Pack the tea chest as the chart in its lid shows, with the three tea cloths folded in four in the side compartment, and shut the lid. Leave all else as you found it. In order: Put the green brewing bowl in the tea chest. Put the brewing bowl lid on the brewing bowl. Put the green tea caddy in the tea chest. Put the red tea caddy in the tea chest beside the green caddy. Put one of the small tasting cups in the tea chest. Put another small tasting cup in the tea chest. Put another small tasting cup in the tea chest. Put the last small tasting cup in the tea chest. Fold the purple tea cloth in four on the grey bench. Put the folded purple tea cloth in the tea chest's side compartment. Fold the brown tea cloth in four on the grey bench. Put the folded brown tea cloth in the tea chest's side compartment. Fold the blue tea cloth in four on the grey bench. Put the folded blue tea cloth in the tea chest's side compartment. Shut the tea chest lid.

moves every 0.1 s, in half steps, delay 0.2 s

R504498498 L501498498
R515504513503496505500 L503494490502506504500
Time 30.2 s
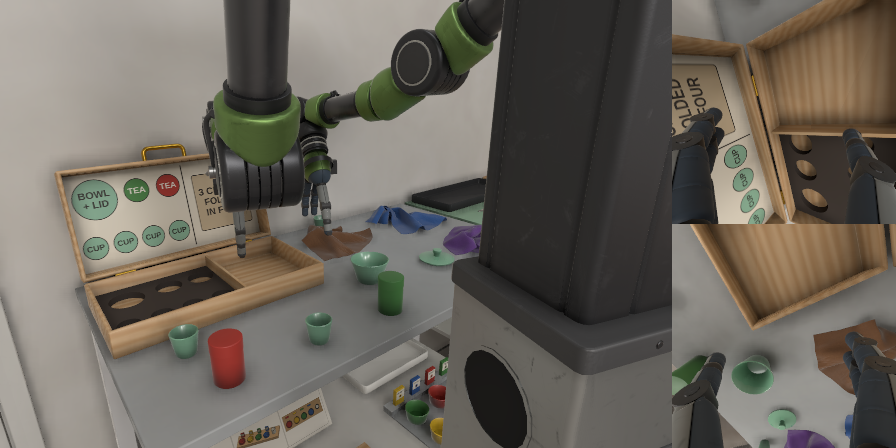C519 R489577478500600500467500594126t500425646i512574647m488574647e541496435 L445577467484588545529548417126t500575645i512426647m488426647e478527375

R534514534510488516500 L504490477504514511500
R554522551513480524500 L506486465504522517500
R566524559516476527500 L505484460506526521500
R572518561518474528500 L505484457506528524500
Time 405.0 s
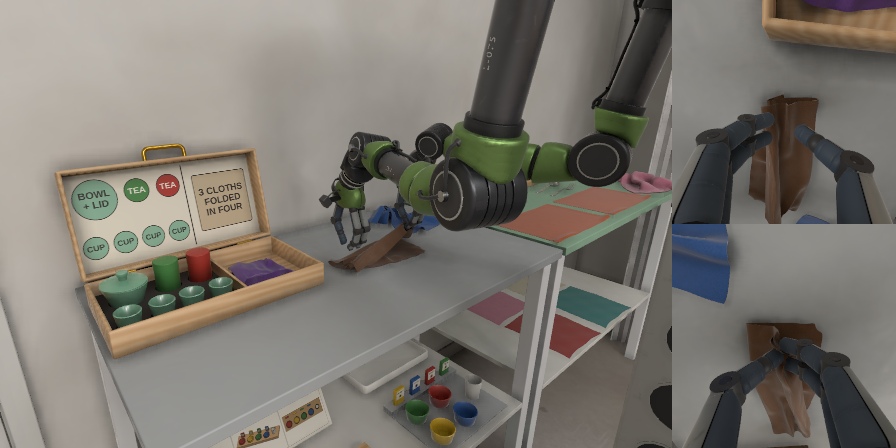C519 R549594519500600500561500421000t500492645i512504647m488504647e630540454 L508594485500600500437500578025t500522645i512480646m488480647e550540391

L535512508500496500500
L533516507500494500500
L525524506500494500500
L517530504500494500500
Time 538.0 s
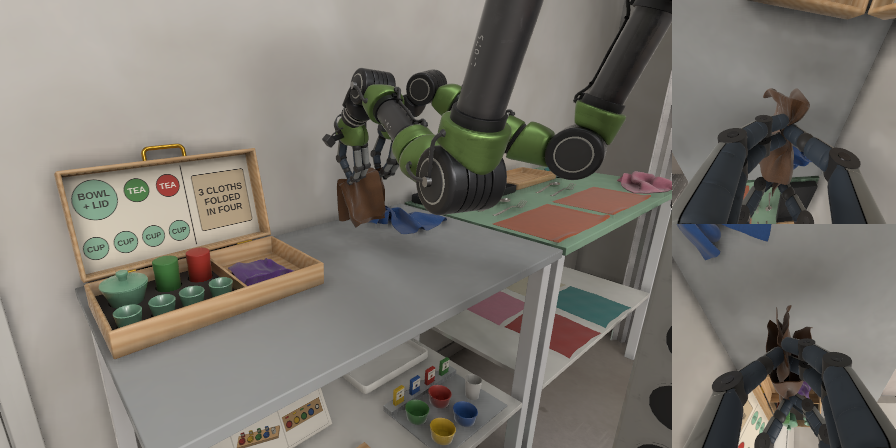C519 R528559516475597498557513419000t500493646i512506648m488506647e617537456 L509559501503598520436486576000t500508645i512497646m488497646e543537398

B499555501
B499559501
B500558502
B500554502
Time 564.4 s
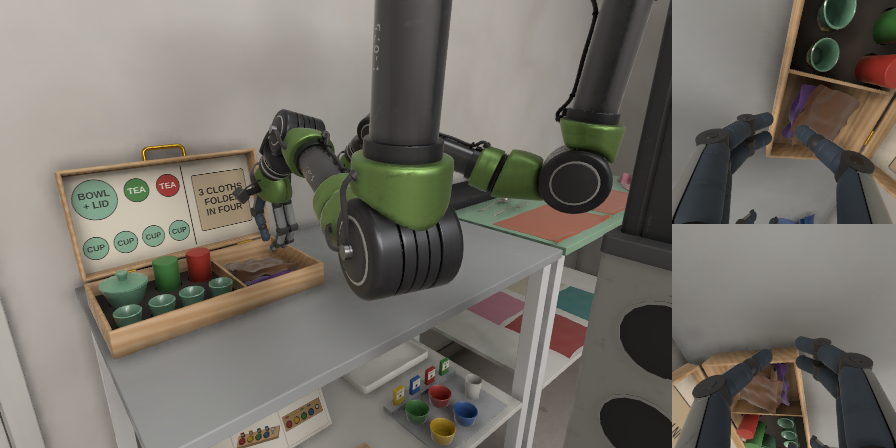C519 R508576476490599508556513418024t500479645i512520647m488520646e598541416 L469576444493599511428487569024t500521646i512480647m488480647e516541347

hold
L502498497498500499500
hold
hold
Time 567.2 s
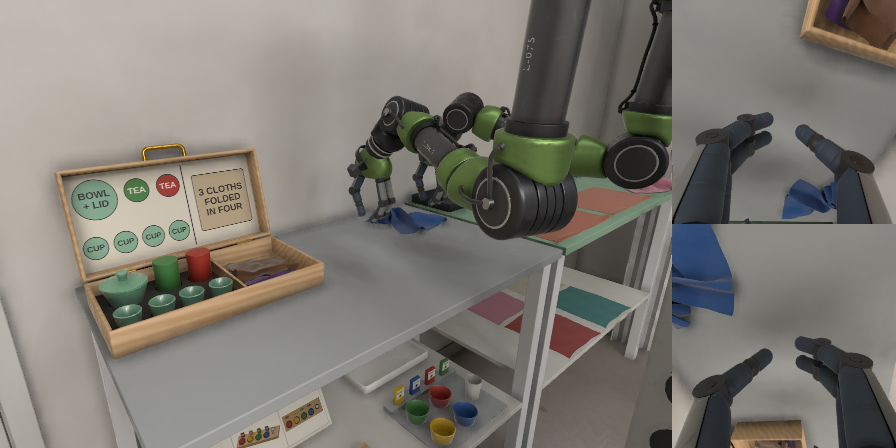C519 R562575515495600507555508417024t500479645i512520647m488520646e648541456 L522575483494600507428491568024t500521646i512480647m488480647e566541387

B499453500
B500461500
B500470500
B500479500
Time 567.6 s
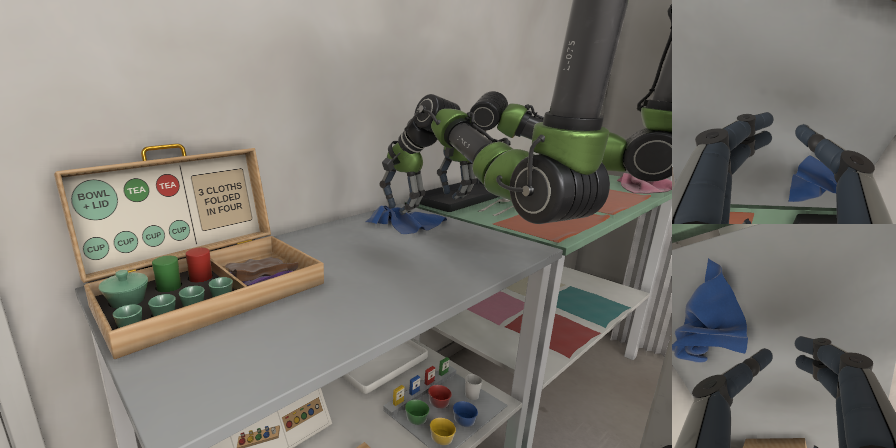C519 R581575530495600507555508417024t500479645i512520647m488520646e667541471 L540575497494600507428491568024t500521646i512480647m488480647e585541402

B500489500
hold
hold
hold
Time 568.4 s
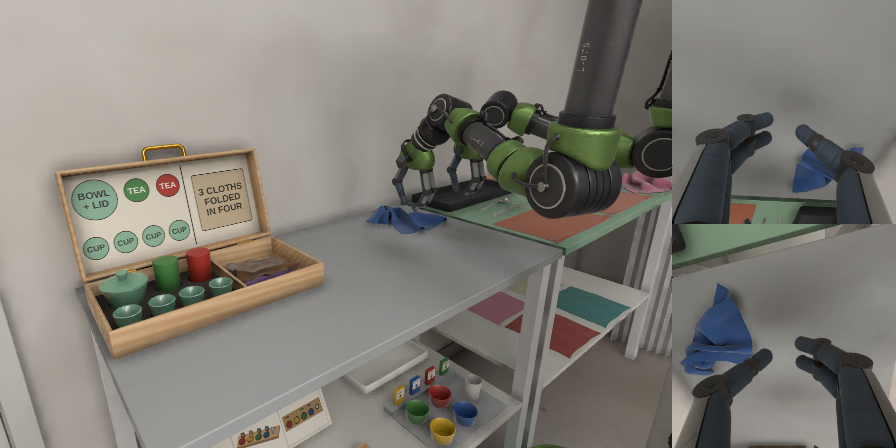C519 R588575536495600507555508417024t500479645i512520647m488520646e674541477 L547575503494600507428491568024t500521646i512480647m488480647e592541408

R502516549498504499500 L507518555498510499500
R501524568498504499500 L509524578497514498500i500492500
R502528578498504499500 L510526588497516498500
R504528579498506499500m500501500 L512526589497516498500
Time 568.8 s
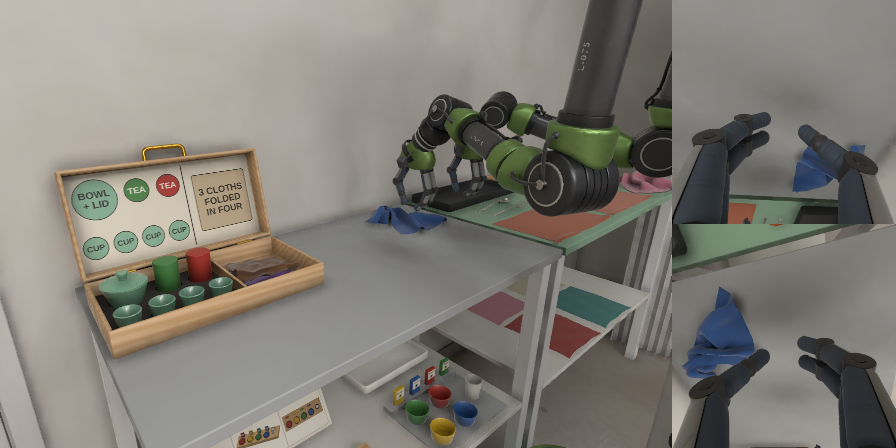C519 R588577540496600506554507416037t500472645i512526647m488527647e672541479 L548576508495600507430492570036t500528646i512474647m488474647e590541414

R505526580496506499500 L512526589497516498500
R506526578496506499500 L513526587498516499500
R505526577498506499500 L513528587498516499500
R501532575498506499500 L511532586498516499500
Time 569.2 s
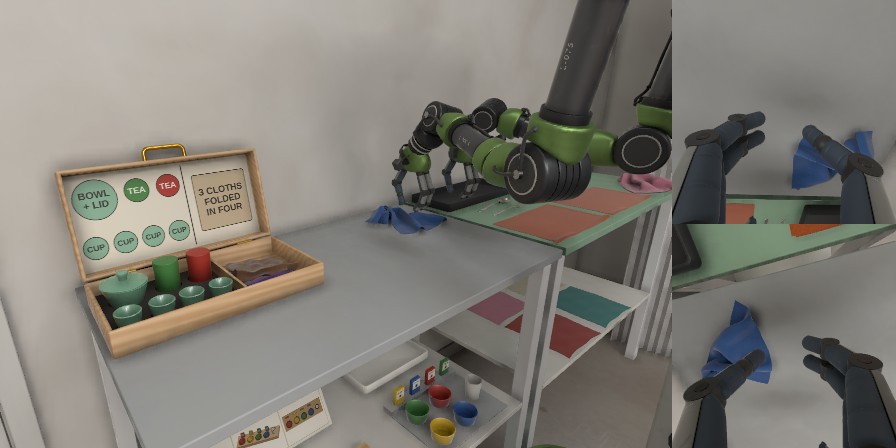C519 R588581553497600504551505414040t500471645i512528647m488528646e666540484 L549581522497600504436495577040t500529646i512471647m488472647e587538426

R497536570498504499500 L509536585497518498500
R493542562497504498500 L507542581497520498500
R490546556497502498500 L505548577497522498500
R487550546498502496500 L504554572497522498500
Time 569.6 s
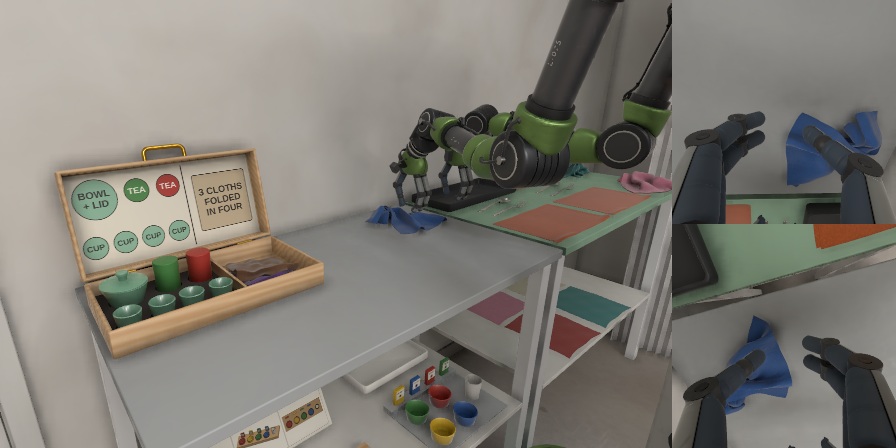C519 R588586564497600503549503413040t500471645i512528647m488528646e663538489 L551586535497600503442496582040t500529646i512471647m488472647e585535435

R484550540498500496500 L503554564497522498500
R488536526 L502540544
R494520513 L501522524
hold
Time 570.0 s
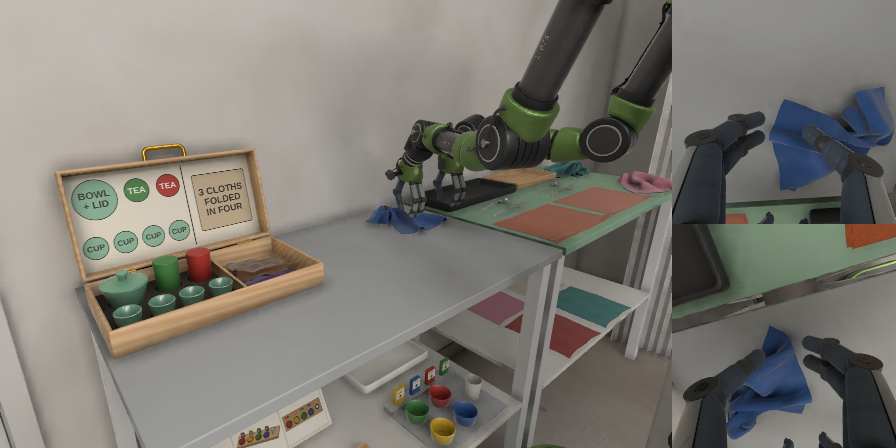C519 R586594572499600500548501412040t500471645i512528647m488528646e657536496 L551595547499600500453500588040t500529646i512471647m488472647e582530448

hold
hold
hold
hold
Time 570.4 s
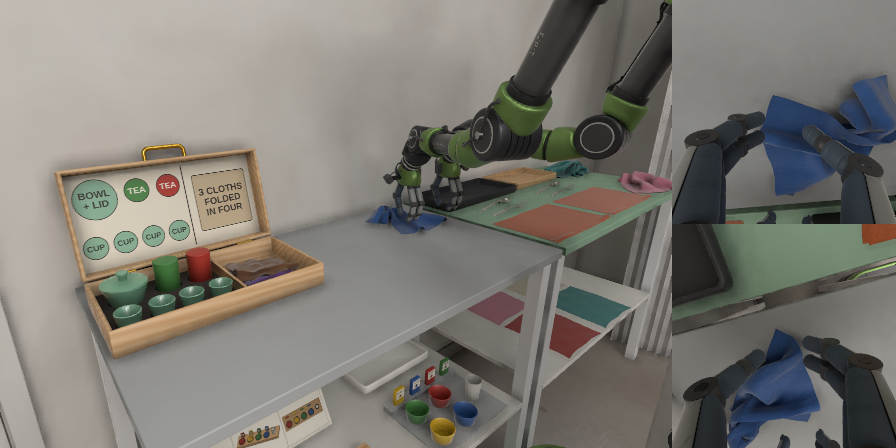C519 R586597574500600500549500413040t500471645i512528647m488528646e656535497 L551597551499600500456500590040t500529646i512471647m488472647e581527452

hold
R498498499 L499498497
L499498497
hold
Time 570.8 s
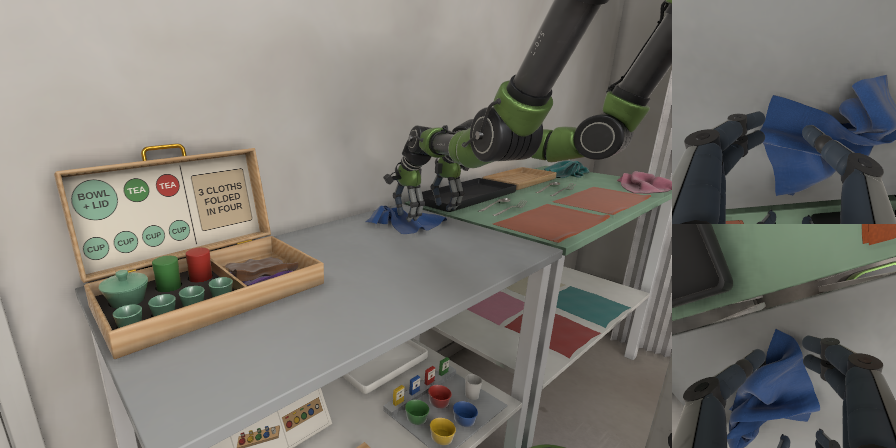C519 R586597574500600500549500413040t500471645i512528647m488528646e655535497 L551598551499600500456500590040t500529646i512471647m488472647e581527452

hold
R494504491492498495500 L499506497499502497500
R490510486482496488500 L498514499
R486518481478496483500 L497518498498502496500
R487522480476496482500 L497520498497500498500
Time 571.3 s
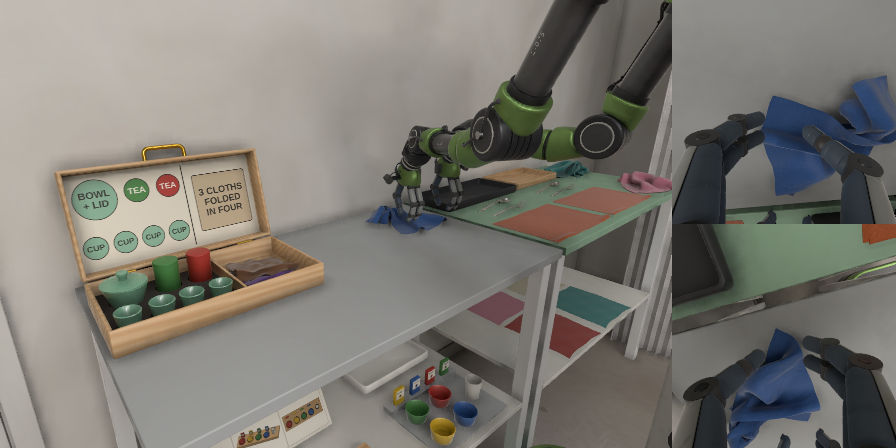C519 R585597574501600498549498413040t500471645i512528647m488528646e654534499 L551598550500600500456500590040t500529646i512471647m488472647e581527452

R489522481481496485500 L497522498
R493518486486496489500 L499524497498500499500
R497522491 L499528497
R499524494 L501528498
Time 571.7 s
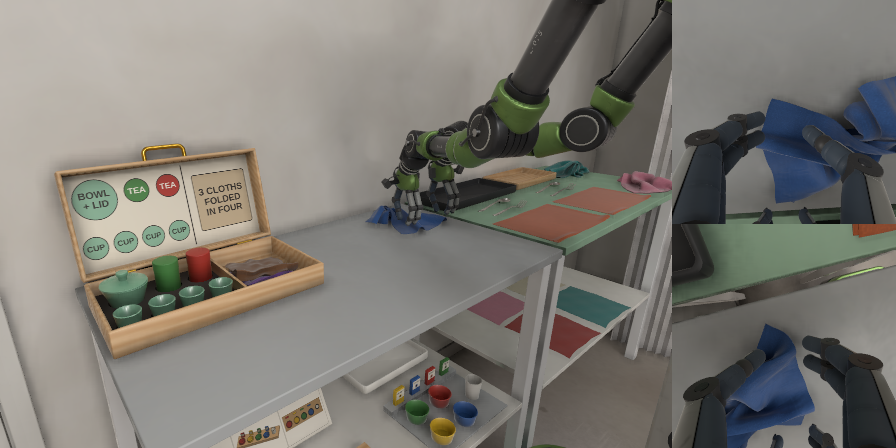C519 R583601571510599487550484415040t500471645i512528647m488528646e649531503 L551601550501600498456502590040t500529646i512471647m488472647e580526454

R499518497498500499500
L501510498
hold
hold
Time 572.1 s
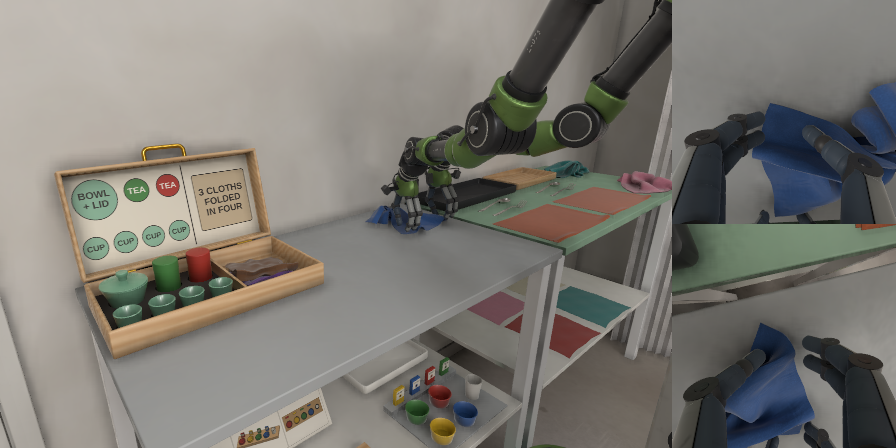C519 R583604570513598484550479416040t500471645i512528647m488528646e646529505 L551606550502600498457503590040t500529646i512471647m488472647e579525455

hold
hold
hold
R502498497
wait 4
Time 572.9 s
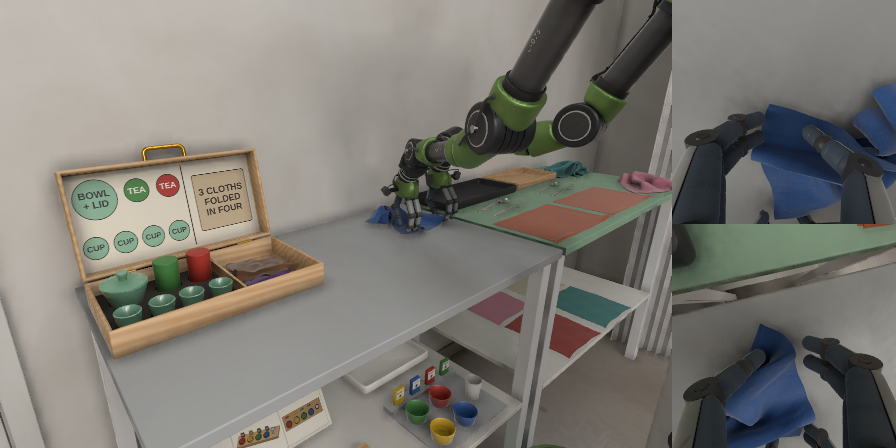C519 R583605570513598483550479416040t500471645i512528647m488528646e646529506 L551606550502600498457503590040t500529646i512471647m488472647e579525455

R502500497
R502502497 L501500498
R502504497
L502502497
R501504498
R501504498 L501502496
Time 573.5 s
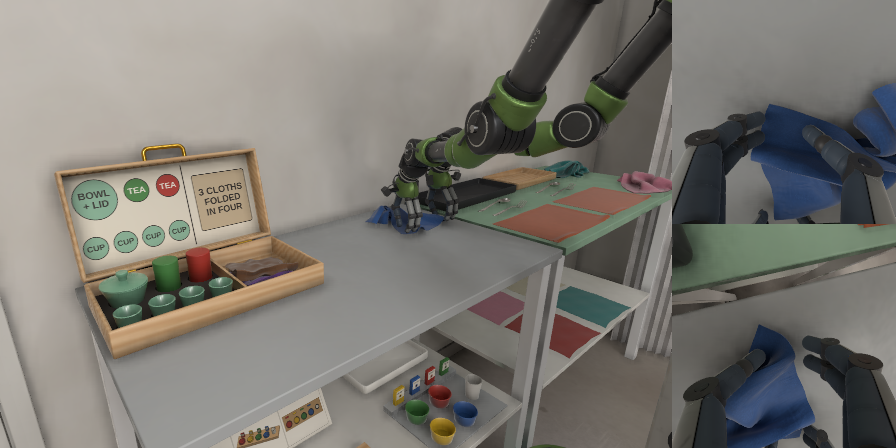C519 R583605570513598483550479416040t500471645i512528647m488528646e646529505 L551607550502600498457503590040t500529646i512471647m488472647e579525456

R502504497 L499502497
R502504497
hold
hold
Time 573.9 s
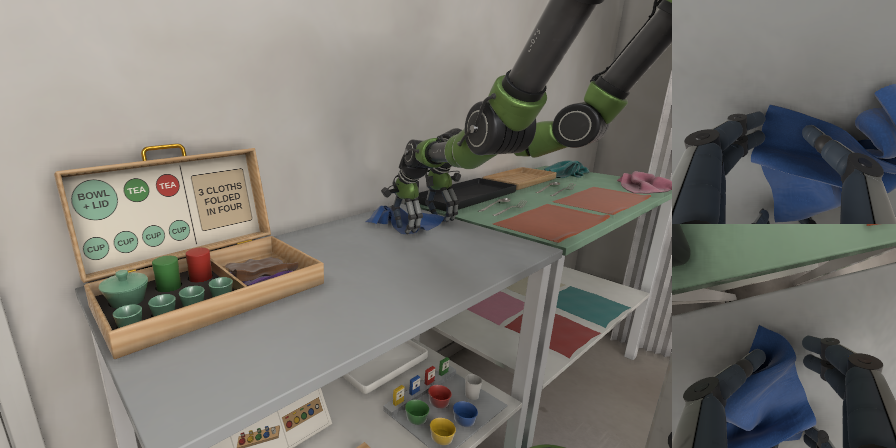C519 R583606570513598484550479416040t500471645i512528647m488528646e646529505 L551607550502600498457503590040t500529646i512471647m488472647e579525456

hold
Lt500494500i500506500m500505500
Rt500499501
R502502497 Lm500505500
Lt500494500i500506500m500505500
Rt500498500 Lt500494500i500506500m500505500
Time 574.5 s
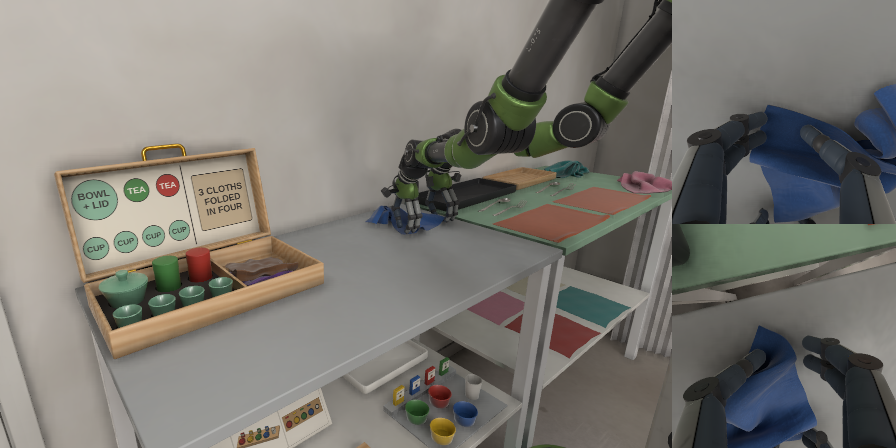C519 R583606570513598484550480416040t500471645i512528647m488528646e646529505 L551607550502600498457503590034t500526646i512475647m488475647e579525456

R502504497 Lt500494500m500505500
L501500498t500494500i500506500m500505500
Lt500494500i500506500m500505500
R502502497 L501502498t500494500i500506500m500505500
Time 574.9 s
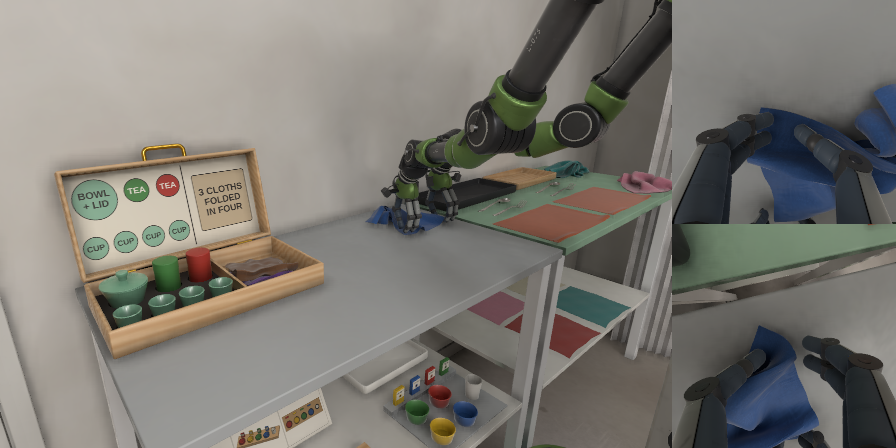C519 R583606570513598484550480416040t500471645i512528647m488528646e646529505 L551607550502600498457503590020t500518646i512481647m488481647e579525456

Rt500497501 Lt500494500i500506500m500505500
Lt500494500i500506500m500506500
Lt500494500i500506500m500506500
Lt500494500i500506500m500506500
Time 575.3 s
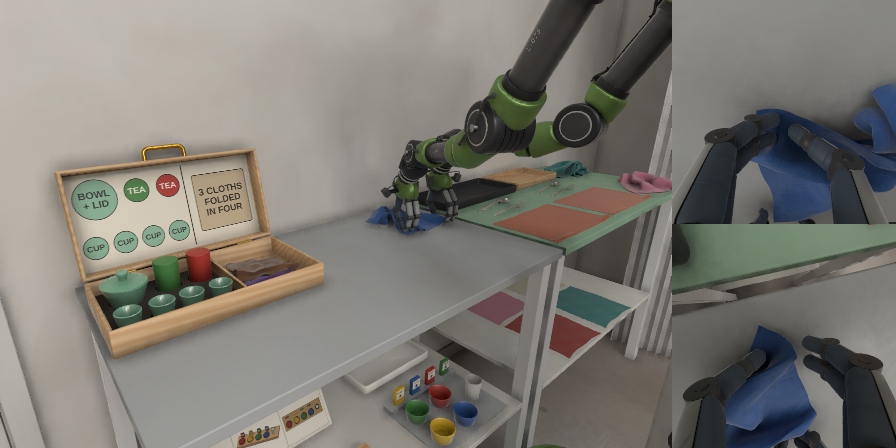C519 R583606570513598484550480416040t500471645i512528647m488528646e646529505 L551607551502600498457502590009t500512646i512487647m488485647e579524456

Rt500497501 L501502496t500494500i500506500m500506500
Lt500494499i500507499m500506499
L501504496i500508499m500506500
Lt500498499i500503498m500506499
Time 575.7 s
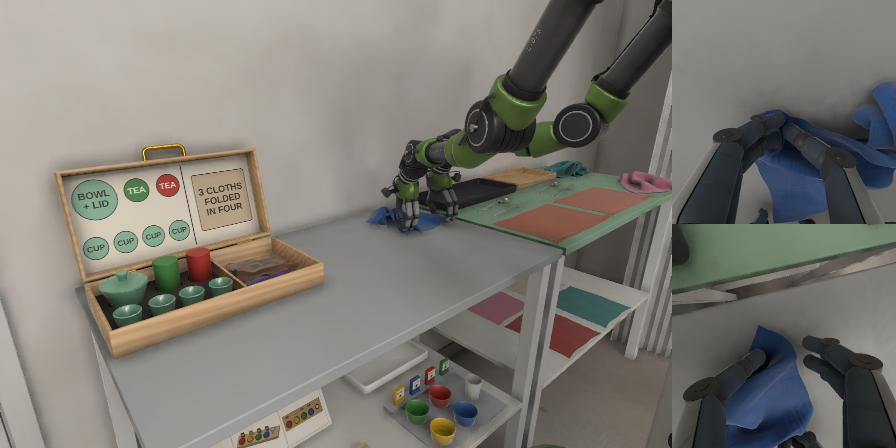C519 R583606570513598484550480416040t500471645i512528647m488528646e646529505 L551607550501600498457502590000t500506646i512492648m488492647e579524456

L499504497m500507499
Lt500492496i500508496m500505497
L499502497t500484492i500515494m500511494
Rt500497501 Lt500476486i500520490m500517490
Lt500475485i500521490m500519490
hold
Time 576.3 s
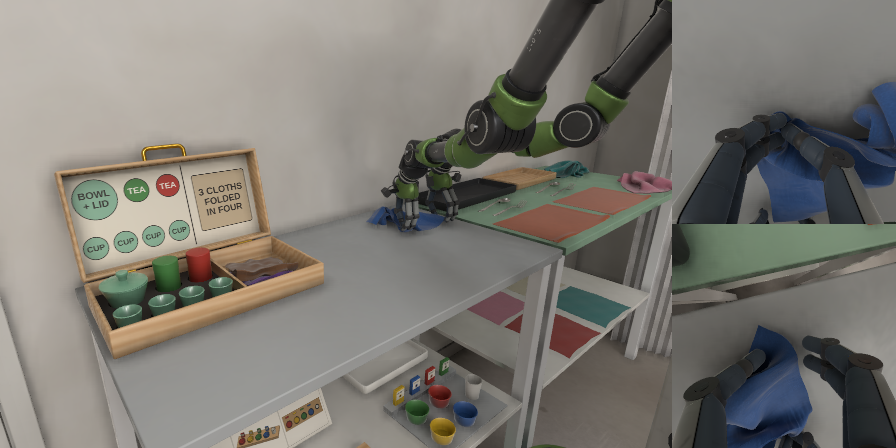C519 R583606570513598484550480416040t500471645i512528647m488528646e646529505 L551607550502600498457503590000t500505646i512494647m488495647e579524456

R502502497
L501502498t500478487
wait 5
L501504498
hold
L502502497
hold
hold
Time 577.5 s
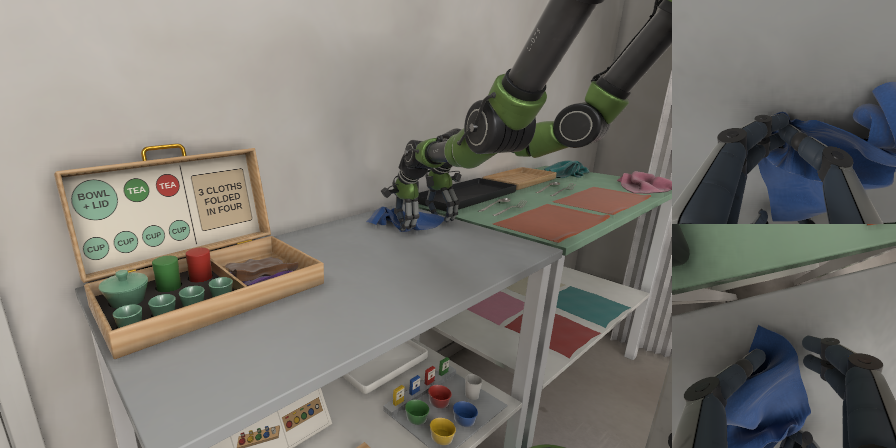C519 R583606570513598484550480416041t500471646i512528647m488528646e646529505 L551607550502600498457502590000t500503645i512496647m488496646e579524456

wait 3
L499494490503496502500
L499486483507492504500
Rt500496500 L496482473509490508500
L494482470509490508500
L493484467507492507500
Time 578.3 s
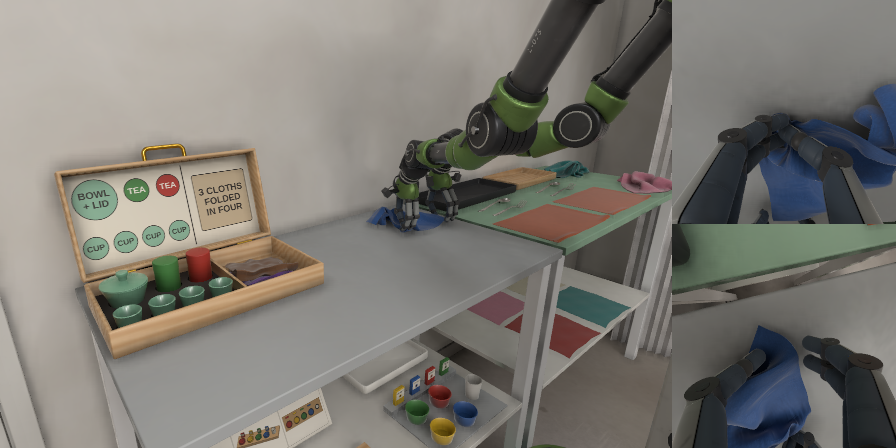C519 R583606570513598484550480416040t500471646i512528647m488528646e646529505 L551607549501600499455501589000t500503645i512496647m488496646e580526454

L491486466507492504500
L491490466
L489494466503494502500
L489496466502494501500
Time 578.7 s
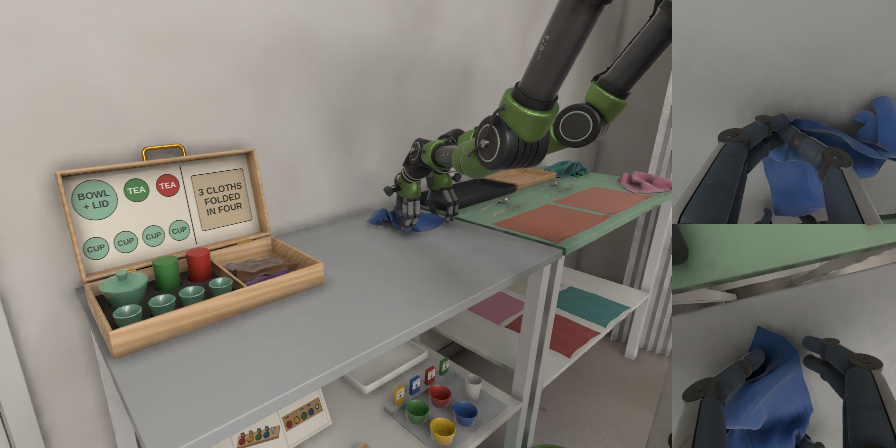C519 R583606570513598484550480416041t500470645i512528647m488528646e646529505 L550604545497600504451495587000t500503645i512496647m488496646e582531446

Rt500497501 L489496466502492501500
L490498465502494501500
L490496465502494501500
L490498465502494501500
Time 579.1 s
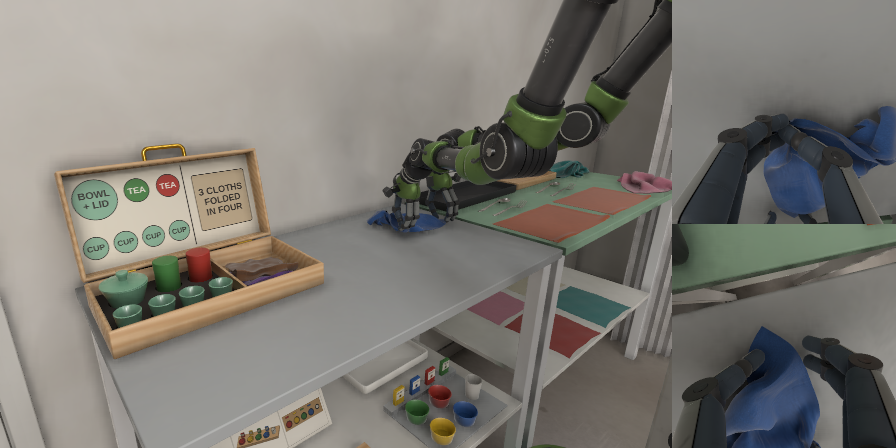C519 R583606570513598484550480416041t500470645i512528647m488528646e646529505 L547603539496600505447493585000t500503645i512496647m488496646e583534438

Rt500497501 L490498467502494501500
L492498476
hold
R501502498
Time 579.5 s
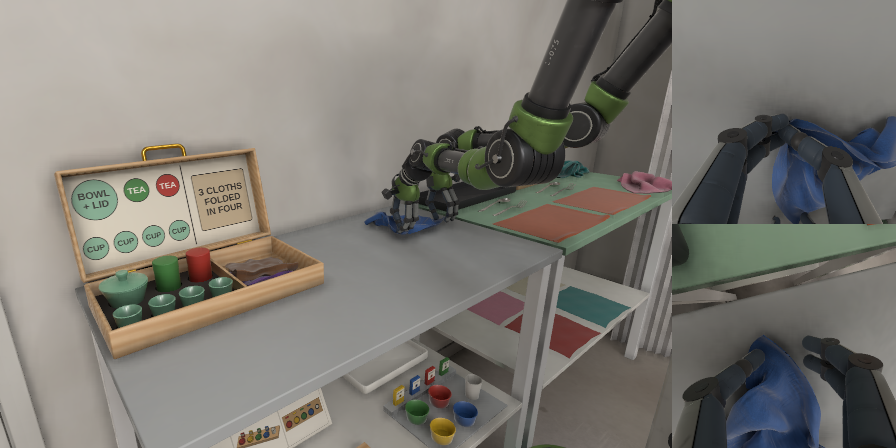C519 R583606570513598484550480416041t500470645i512528647m488528646e646529505 L546603534495600506445492583000t500503645i512496647m488496646e584536434

hold
L501500498
Rt500497501
hold
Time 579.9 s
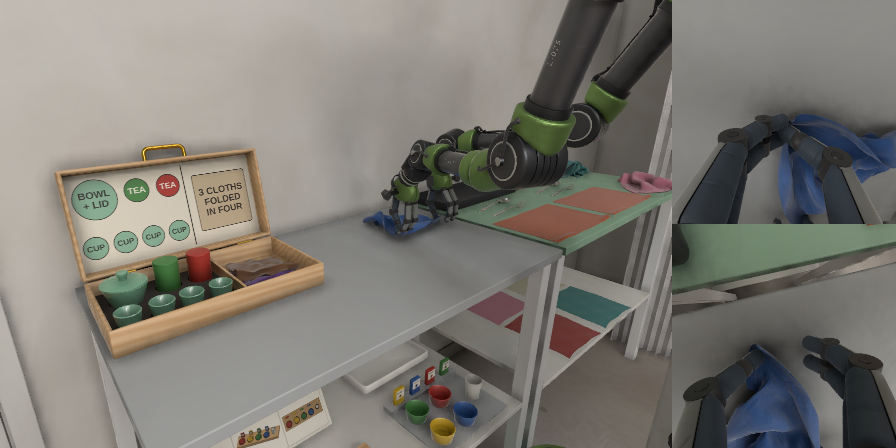C519 R583606570513598484550480416041t500470646i512528647m488528646e646529505 L545603533495600506444492583000t500503645i512496647m488496646e584536433

hold
L501500498
L501502498
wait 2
Rt500497500
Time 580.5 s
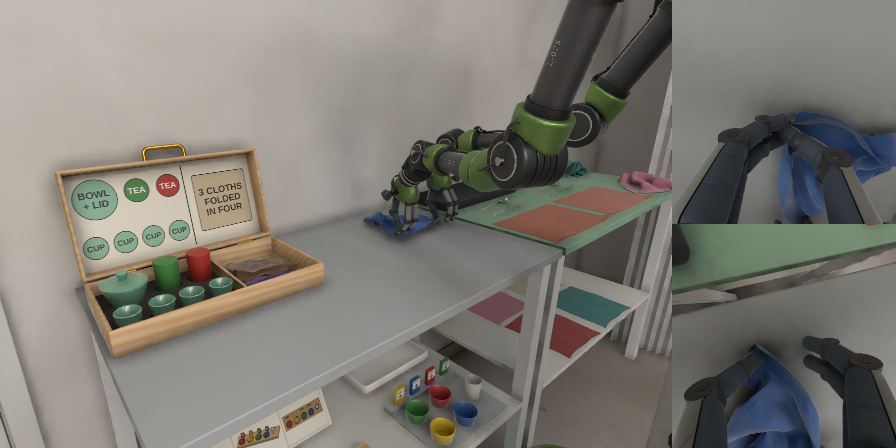C519 R583606570513598484550480416041t500471646i512528647m488528646e646529505 L545603533495600506444492583000t500503645i512496647m488496646e584536433

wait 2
Rt500504500i500495500m500495500
hold
Rt500504500i500495500
Rt500504500i500495500m500495500 L501498498
Rt500504500i500495500m500495500
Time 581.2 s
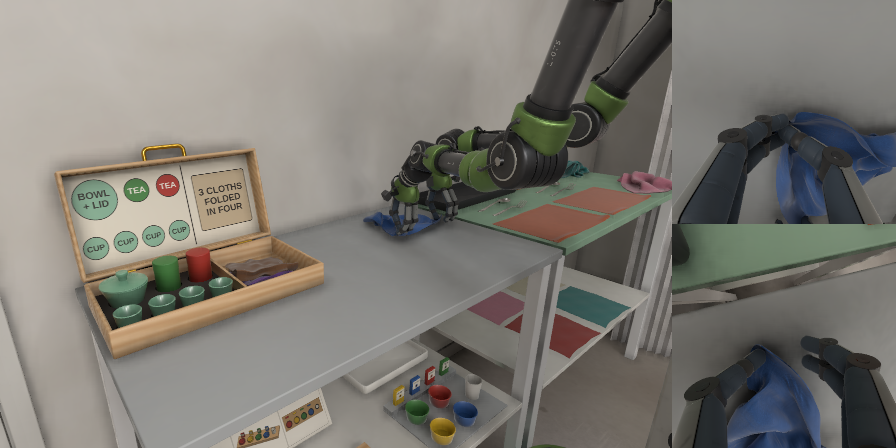C519 R583606570513598484550479416034t500473645i512524647m488525646e646529505 L545604533495600506444492583000t500503645i512496647m488496646e584536433

Rt500504500i500495500m500495500
Rt500504500i500495500m500495500
Rt500504500i500495500m500495500
Rt500504500i500495500m500495500
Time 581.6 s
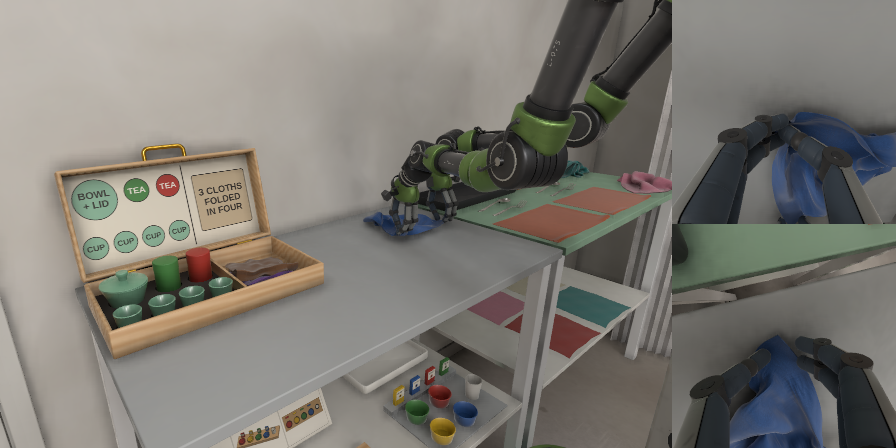C519 R583607570513598484550479416024t500478645i512519647m488520646e646529505 L545603533495600506444492583000t500503645i512496647m488496646e584536433

Rt500504500i500495500m500495500
Rt500504500i500495500m500495500
Rt500504500i500495500m500495500
Rt500504500i500495500m500495500
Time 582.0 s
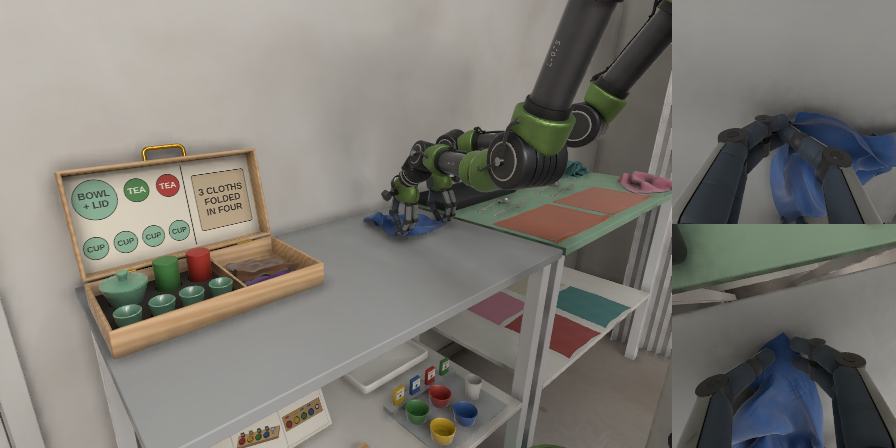C519 R583607570513598483550479416016t500482645i512514647m488515647e646529506 L545603533495600506444492583000t500503645i512496647m488496646e584536433

Rt500504500i500495500m500495500
Rt500504500i500495500m500495500
Rt500504501i500494500m500495500
Rt500504501i500496500m500496500
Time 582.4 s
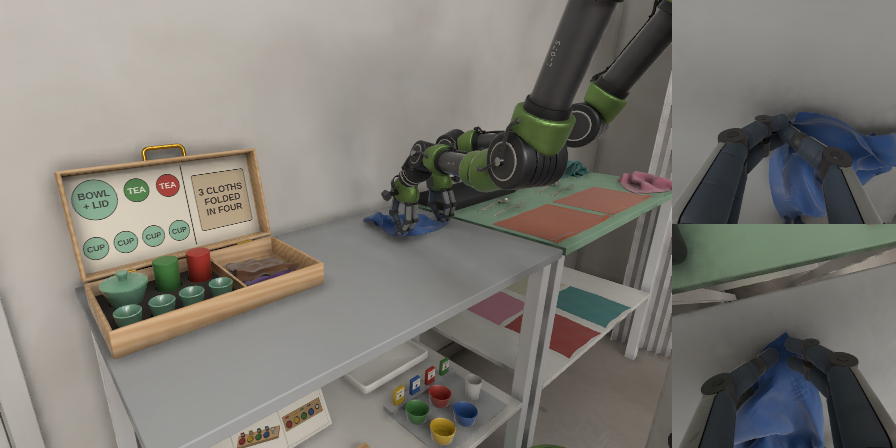C519 R583607570513598483550479416004t500487645i512508647m488509647e646529506 L545603533495600506444492583000t500503645i512496647m488496646e584536433

R501500498t500504500
R502502497t500502499i500499499
Rt500507497i500495498m500494498
R502504497t500514493i500489495m500489495
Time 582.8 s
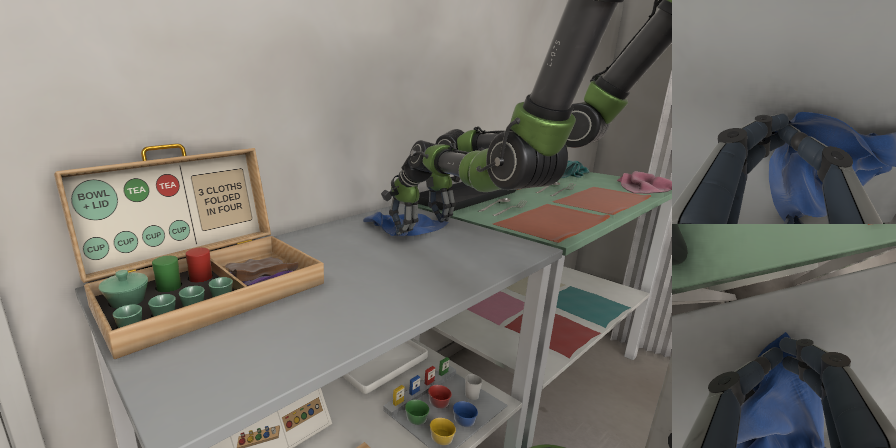C519 R583607570513598483550479416000t500492646i512504647m488505647e646529506 L545603533495600506444492583000t500503645i512496647m488496646e584536433

Rt500520488i500484491m500483491
R501504498t500514492i500489494m500489494
R501502498t500506497i500495497m500495497
R501502498t500499501i500501500m500501500
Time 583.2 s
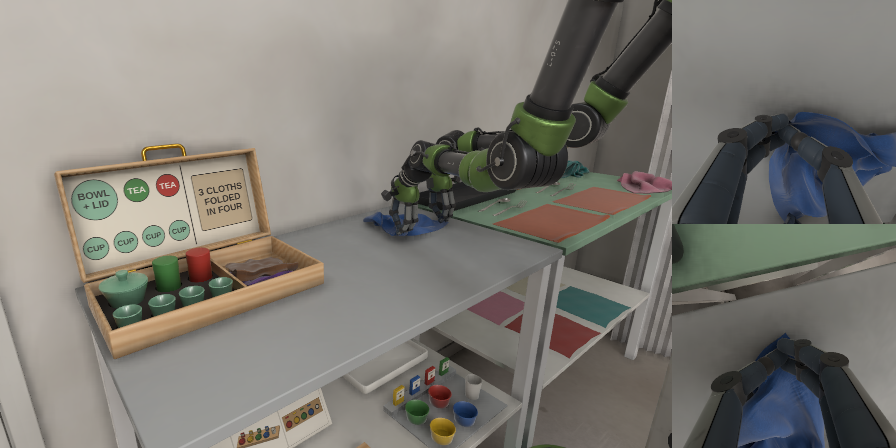C519 R583607569513598483550479416000t500497643i512501645m488501645e646529506 L545603533495600506444492583000t500503645i512496647m488496646e584536433

R502502497t500502500i500496499m500498499
R502504497t500510495i500489496m500491496
Rt500518489i500482491m500484491
Rm500484492
R501502498t500517490
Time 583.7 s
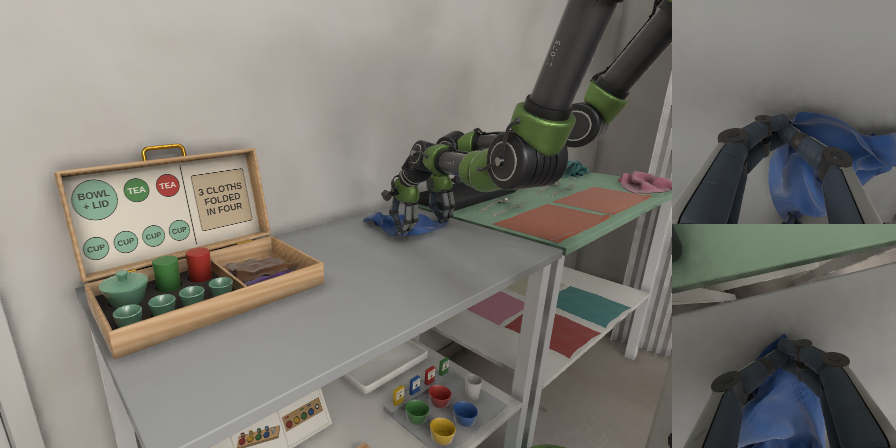C519 R583608569513598484550479416000t500496643i512501646m488502645e646529506 L545603533495600506444492583000t500503645i512496647m488496646e584536433

Ri500485492
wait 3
R502492497505500503500
R503484495507498507500
R504476493512496510500
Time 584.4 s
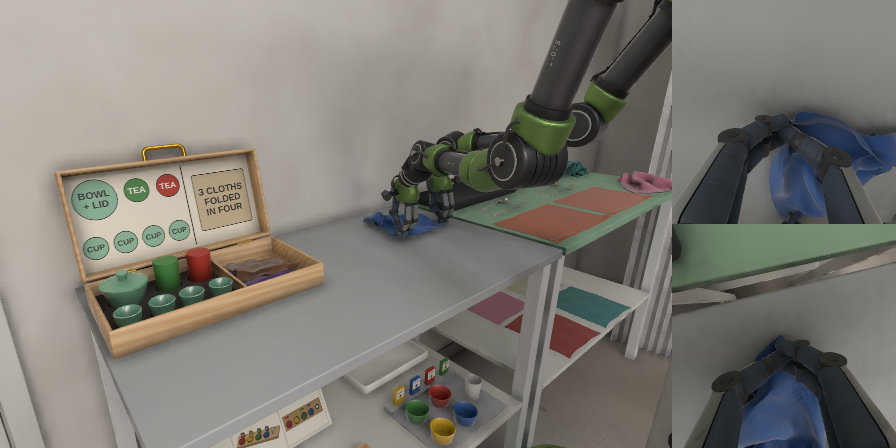C519 R583608569513598483550479416000t500498642i512500645m488500645e646529506 L545603533495600506444492583000t500503645i512496647m488496646e584536433

R504470493512496510500
R505470492512496510500
R504472493512496510500
R503480495t500513493i500489494m500488494
